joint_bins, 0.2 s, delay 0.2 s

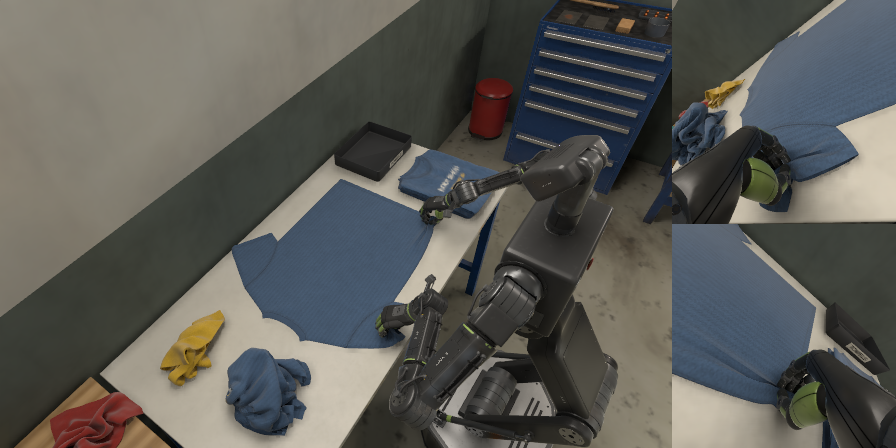R joints 38 59 -65 116 26 -61 62, 451 -245 13, 1 0 -100, 100 4 1, 1, tips 17 48 116, 21 62 123, 4 66 123, -12 70 122, -28 72 109. L joints 22 55 -65 137 4 -94 91, 326 216 13, 0 1 -100, -94 -35 0, 0, tips 17 -49 116, 21 -62 122, 4 -66 122, -12 -71 122, -28 -73 109. Torso joints 436. Base. Camera -42 883 1294, 45 -52 -73, -80 -60 -6

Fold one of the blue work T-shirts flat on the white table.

128 127 128 126 129 128 127 0 127 123 131 128 130 129 128 129 129 128 126 128 128 125 128 128 129 128 128 128 129 128 0 127 134 131 128 126 129 128 127 129 128 130 128 128 130 128 128 128 128 128
